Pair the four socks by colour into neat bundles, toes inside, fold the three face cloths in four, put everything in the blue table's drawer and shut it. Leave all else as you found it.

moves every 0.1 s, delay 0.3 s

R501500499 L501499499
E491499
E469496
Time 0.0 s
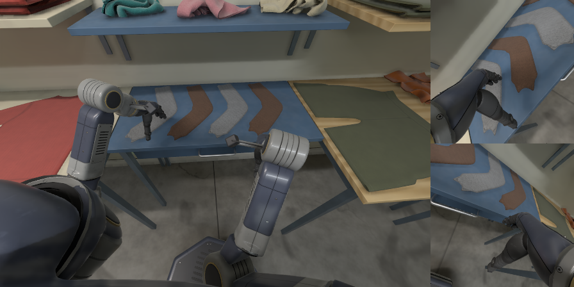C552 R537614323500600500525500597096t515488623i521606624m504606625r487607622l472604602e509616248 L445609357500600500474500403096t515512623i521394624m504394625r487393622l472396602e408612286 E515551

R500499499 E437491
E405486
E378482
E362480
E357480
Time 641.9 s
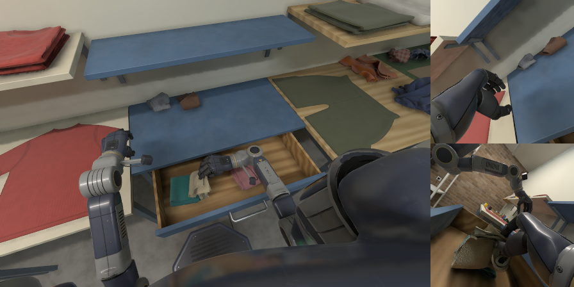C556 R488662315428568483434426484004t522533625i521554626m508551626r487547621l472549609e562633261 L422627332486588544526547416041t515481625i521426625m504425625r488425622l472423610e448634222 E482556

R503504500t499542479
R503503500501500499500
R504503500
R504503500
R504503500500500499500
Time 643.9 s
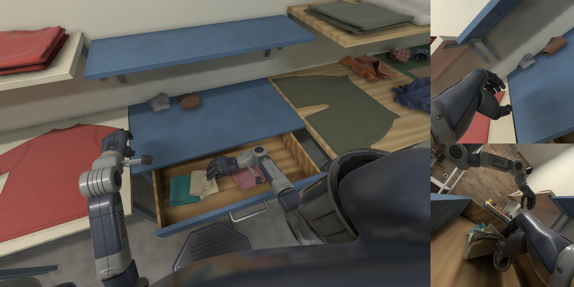C556 R496670318432572482431430482004t522534625i521554627m508551626r487547621l472549609e568631266 L422626332486588544526547416041t515481625i521426625m504425625r488425622l472423610e448634222 E482556

R504503501
R504503501500500498500
R504503500500500498500
R504502500501500498500
R504502500501500498500
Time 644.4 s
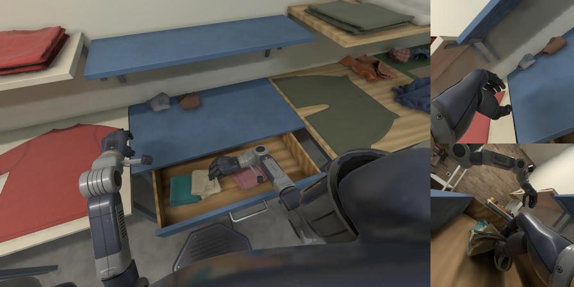C556 R498672318435574483429432480004t522534625i521554627m508551626r487547621l472549609e569631267 L422626332486588544526547416041t515481625i521426625m504425625r488425622l472423610e448634222 E482556

R504503501501499498500
R504503501501499498500
R504503500501500497500
R504503500
R504502500500500498500
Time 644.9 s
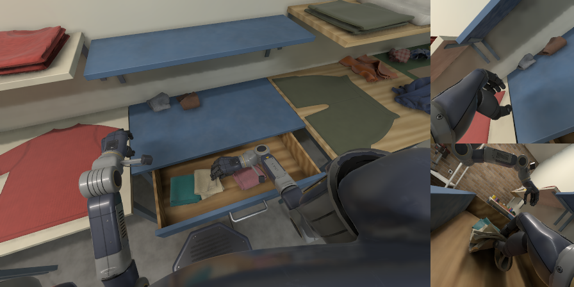C556 R501674319437576483427435479004t522533625i521554627m508551626r487547621l472549609e571630268 L422626332486588544526547416041t515481625i521426625m504425625r488425622l472423610e448634222 E482556

R504502501500499497500
R504502501501499497500
R504503500501500498500
R504503500501500498500
R504502500501500497500
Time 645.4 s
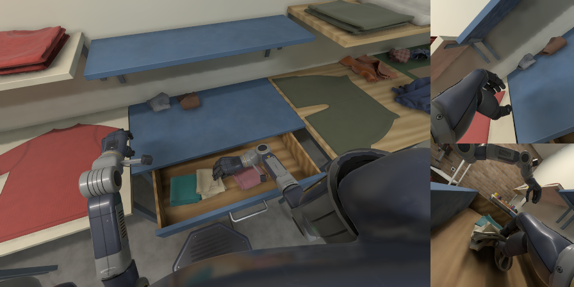C556 R503676320441579483424438479004t522533625i521554626m508551626r487547621l472549609e572630269 L422626332486588544526547416041t515481625i521426625m504425625r488425622l472423610e448634222 E482556

R504502501501500497500
R504502501501499498500
R504502501501499498500e499500502
R504502500501500497500
R504503500
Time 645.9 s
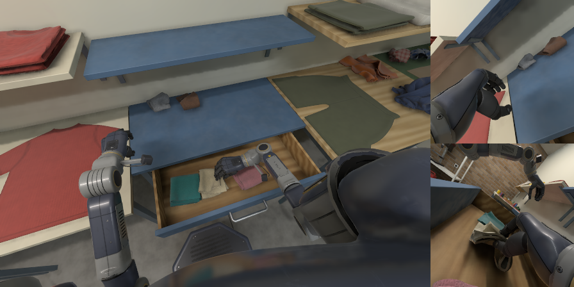C556 R505678321445582485421443478004t522533625i521554626m508551626r487547621l472549609e573629269 L422626332486588544526547416041t515481625i521426625m504425625r488425622l472423610e448634222 E482556

R504503501500500498500
R504502501501499497500
R504502500501499497500
R504502500501500497500
R505502500501500497500
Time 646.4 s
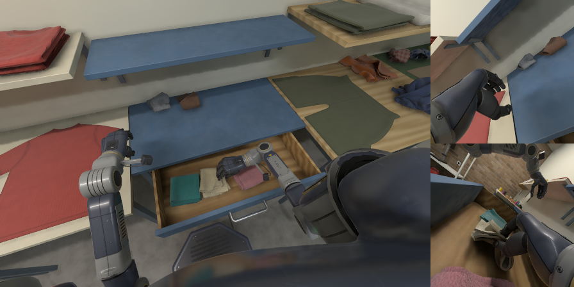C556 R508679322448584485419446477004t522533625i521553626m508551626r487547621l472549609e574629269 L422626332486588544526547416041t515481625i521426625m504425625r488425622l472423610e448634222 E482556

R505502500501499497500
R504502501501499497500
R504502501501500497500
R503502500
R502501500500500499500
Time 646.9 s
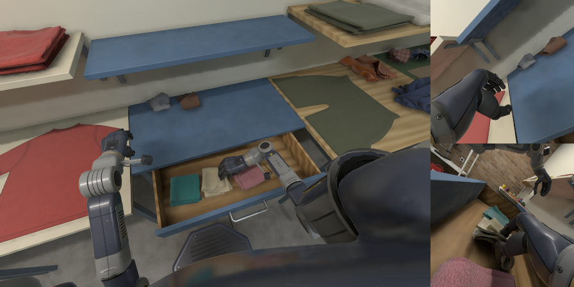C556 R511681322453587486417451475004t522533625i521553626m508551626r487547621l472549609e575628270 L422626332486588544526547416041t515481625i521426625m504425625r488425622l472423610e448634222 E482556

hold
hold
hold
hold
R500499499t499540480i498477490m497488494r500501500l500501500
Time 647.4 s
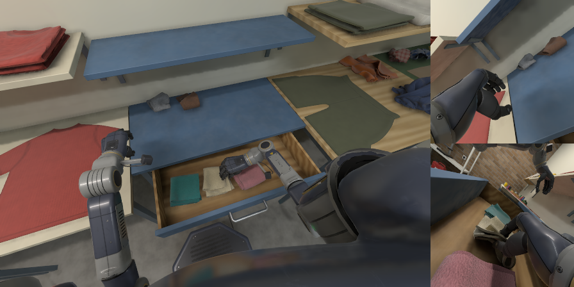C556 R512682323455588486416453474004t522533625i521553626m508551626r487547621l472549609e576628271 L422626332486588544526547416041t515481625i521426625m504425625r488425622l472423610e448634222 E482556

Rt496524490i500493497m496499497r500509501l497509501
R501498499t494500498i500511500m496514500r498522501l498522501
R501498500500501500500t493487499i501519499m496522500r499524501l500524500
R501499500t493484499i499519498m498520499r501515500l502514499
R501499499t495483499i499516497m499514499r502509499l501508499
R501498499t499494500i499506499m500505500l501505499
R501498500t500500501i500500501
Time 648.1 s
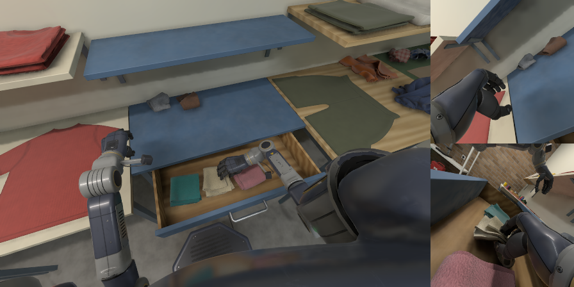C556 R512682323455588487415453475024t517528624i522566626m505567626r486569623l471571610e576628270 L422626332486588544526547416041t515481625i521426625m504425625r488425622l472423610e448634222 E482556

Rt501502501l501502500
R501499499500501500500m500499500
R501498499i500499500
R501498499
hold
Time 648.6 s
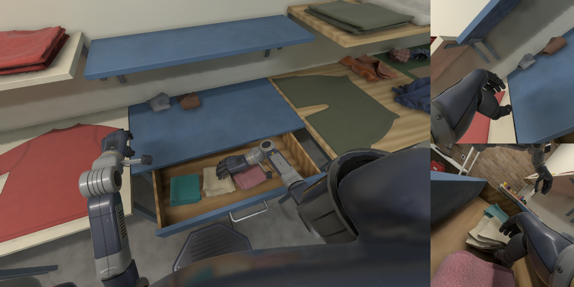C556 R513681323455588487415453475041t514519625i521575626m504575625r488575622l472577609e576628270 L422626332486588544526547416041t515481625i521426625m504425625r488425622l472423610e448634222 E482556

hold
hold
R502499500501501499500
R504498501501501498500
R508497502501501498500
R511496503501501497500e503499499
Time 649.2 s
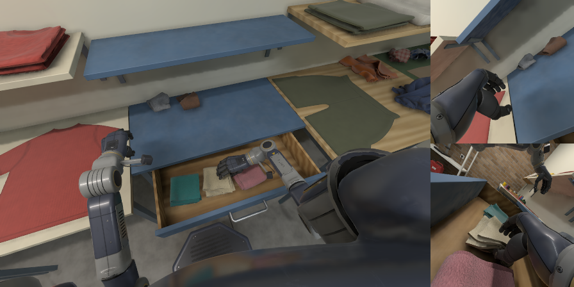C556 R513681323455588487415453476040t515519624i521574626m504575625r488575622l473577609e576628269 L422626332486588544526547416041t515481625i521426625m504425625r488425622l472423610e448634222 E482556

R513495504501501497500e503499499
R513494504501501497500
R512493503501501497500
R511492502500501497500
R508494501500501498500
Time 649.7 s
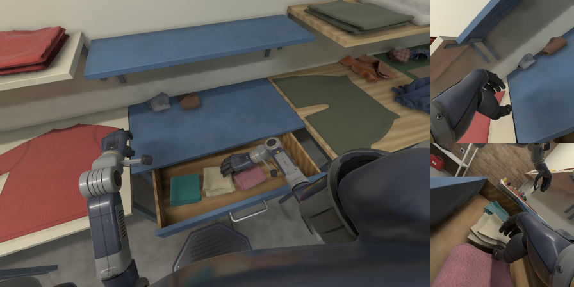C556 R519679325459591490412458477040t515519624i521574626m504575625r488575622l473577609e578627268 L422626332486588544526547416041t515481625i521426625m504425625r488425622l472423610e448634222 E482556

R505496501
hold
hold
R500499499
hold
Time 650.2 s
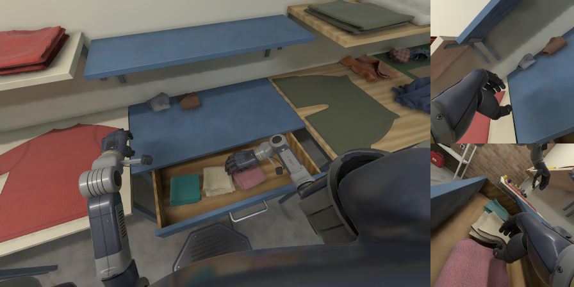C556 R524676327462592491410461478040t515519624i521574626m504575625r488575622l473577609e580626268 L422626332486588544526547416041t515481625i521426625m504425625r488425622l472423610e448634222 E482556

R500497499t500496500i500504500m500504500r500504500l500504500
R500489499500501500500t500494500i500507500m500507500r500507500l500506500
R501477499500503500500l500506500e500500493
R501463501500506500500e499501489
R500454502500509500500e499501488
R497453504500513501500e496503486
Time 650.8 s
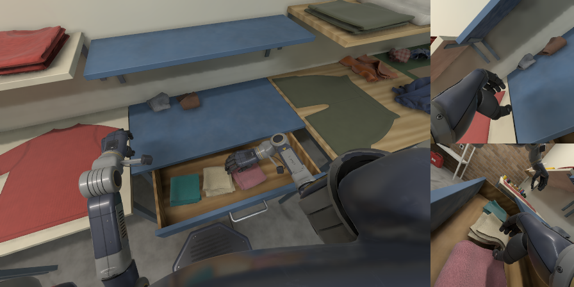C556 R524673327462592491410461479049t514515624i521579626m504579625r488579622l473582609e581626267 L422626332486588544526547416041t515481625i521426625m504425625r488425622l472423610e448634222 E482556

R494458506500516501500e492505486
R493469506500515501500
R494481504500511501500
R496491502500506501500
hold
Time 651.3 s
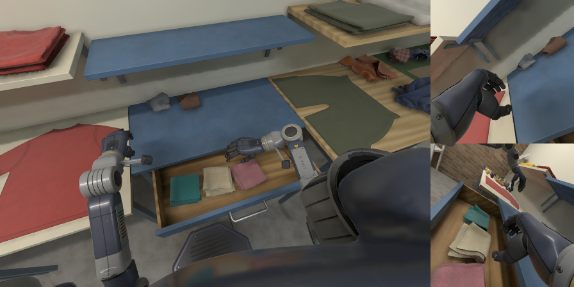C556 R523650330461592500408461500053t514513624i521581626m504582625r488581622l473584609e579627260 L422626332486588544526547416041t515481625i521426625m504425625r488425622l472423610e448634222 E482556

hold
hold
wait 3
R499500498
hold
hold
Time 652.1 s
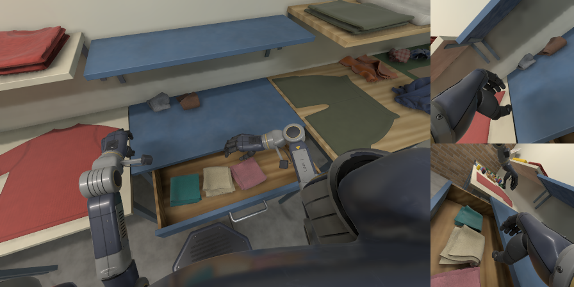C556 R521646331460591503409460507053t514513624i521581626m504582625r488582622l473584609e577628258 L422626332486588544526547416041t515481625i521426625m504425625r488425622l472423610e448634222 E482556

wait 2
R498499500500501501500
R494498501501501504500
R488497502503502506500e496501497
R484496503504503508500e496501495
R481494504504504510500e493502494
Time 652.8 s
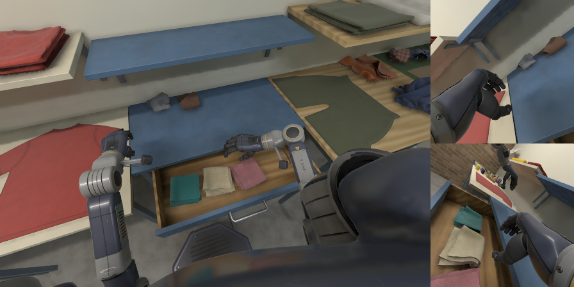C556 R520646331458591504409458508053t514513624i521581626m504582625r488582622l473584609e576629258 L422626332486588544526547416041t515481625i521426625m504425625r488425622l472423610e448634222 E482556

R478492506504505512500e490503494
R474489509505506514500e488504494
R472487512506508515500e487504493
R472483515506511516500e485504493
R473480518506513517500e483504493
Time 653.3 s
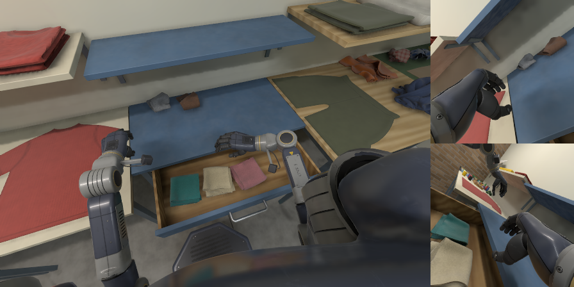C556 R509643335443581513420441510053t514513624i521581626m504582625r488582622l473584609e572630255 L422627332486588544526547416041t515481625i521426625m504425625r488425622l472423610e448634222 E482556

R474477521506514518500e481504495
R476475525504516518500e479504497
R480475528503518518500e479504499
R483475531502520517500e479504501
R486476532499520516500e478503504
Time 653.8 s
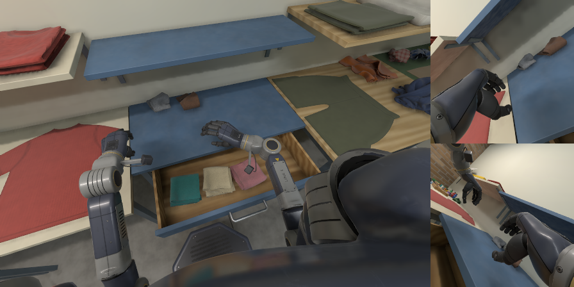C556 R494632346426557536446418519053t514513624i521581626m504582625r488582622l473584609e564632252 L422627332486588544526547416041t515481625i521426625m504425625r488425622l472423610e448634222 E482556

R489478533497520514500e478503507
R492481533495520512500
R493484533493519510500
R492488531491517507500e481500516
R492492528489515505500e485499519
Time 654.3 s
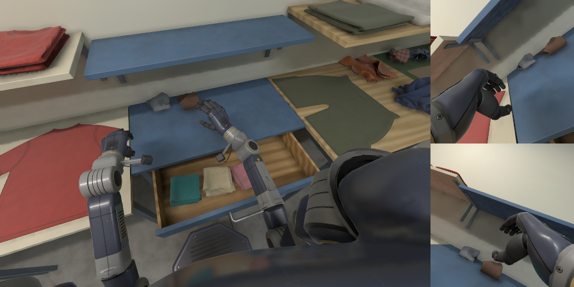C556 R486618365431536563482408534053t514513624i521581626m504582625r488582622l473584609e551634253 L422626332486588544526547416041t515481625i521426625m504425625r488425622l472423610e449634222 E482556

R493496526487513502500e487499522
R490499522487510500500e489498524
R490502519487507497500e491498525
R489505514486504495500e493497525
R489507509486502492500e496495525
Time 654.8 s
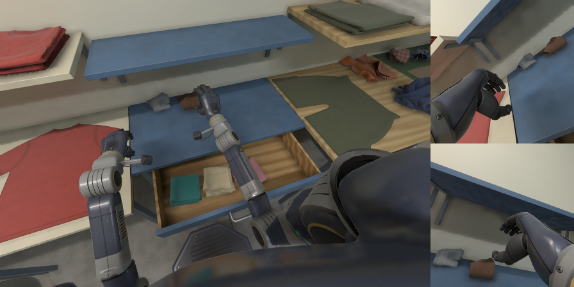C556 R482614381446543572503415552053t514513624i521581626m504582625r488582622l473584609e542634263 L422627332486588544526547416041t515481625i521426625m504425625r488425622l472423610e448634222 E482556

R490509505486501490500e500495525
R492512502487500489500e502494525
R494514500487498488500e504494524
R497514498488497488500e506494523
R500514495489496487500e507494520
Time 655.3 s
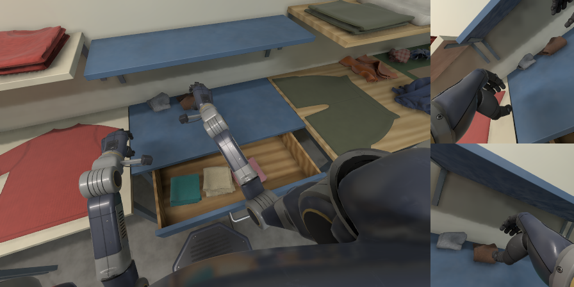C556 R476619388459568560497433574053t514513624i521581626m504582625r488582622l473584609e539632276 L422627332486588544526547416041t515481625i521426625m504425625r488425622l472423610e449634222 E482556

R503515494490496487500e508493518
R505514493491496488500e508493516
R506513493492497489500e507494514
R506511493493497490500e506495513
R506509494494497492500e506496511
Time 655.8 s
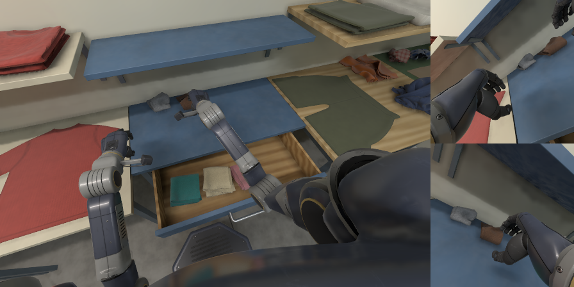C556 R476628386473586543480451585053t514513624i521581626m504582625r488582622l473584609e543629288 L422626332486588544526547416041t515481625i521426625m504425625r488425622l472423610e448634222 E482556

R505507495495498494500e504496508
R504505496497499496500e503497506
R503502498499499497500e502498504
hold
R500499499
